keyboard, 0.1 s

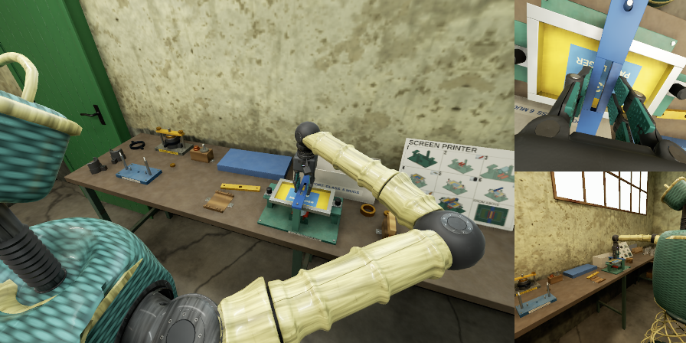R 159 608 748, 1 100 -1, -93 1 38, 35. Base. Camera 762, -2 57 82, 100 4 0

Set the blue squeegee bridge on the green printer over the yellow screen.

> z11
